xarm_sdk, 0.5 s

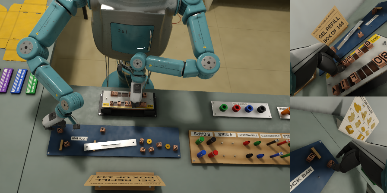R 543 -321 56, 0 0 -100, 23 -97 0, 15, tips 15 26 124, 15 67 126, 7 43 74. L 418 25 87, 0 1 -100, -100 -3 0, 6, tips 15 -32 124, 16 -60 125, 7 -45 63. Base. Camera 860 -15 1017, -46 9 -89, 0 100 10
right.set_servo_cartesian([543.3, -320.7, 56.3, 180.0, -0.1, 13.5])
right.set_gripper_position(129)
right.move_thumb(15.0, 25.8, 124.4)
right.move_index(15.0, 67.4, 125.9)
right.move_middle(6.5, 43.4, 73.9)
left.set_servo_cartesian([418.4, 24.7, 86.6, 180.0, 0.6, -88.3])
left.set_gripper_position(50)
left.move_thumb(15.1, -31.7, 123.9)
left.move_index(15.6, -59.8, 125.3)
left.move_middle(6.9, -44.7, 62.6)
base.move(0.0, 0.0, 0.0)

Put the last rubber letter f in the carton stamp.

right.set_servo_cartesian([543.3, -320.7, 52.3, 180.0, -0.1, 13.5])
right.move_thumb(14.9, 25.1, 124.4)
right.move_index(14.9, 67.1, 125.9)
right.move_middle(6.5, 43.5, 73.8)
left.set_servo_cartesian([418.3, 24.7, 81.9, 180.0, 0.6, -88.4])
left.set_gripper_position(0)
left.move_thumb(16.0, -36.7, 122.9)
left.move_index(16.6, -55.8, 124.3)
left.move_middle(6.9, -44.8, 62.4)
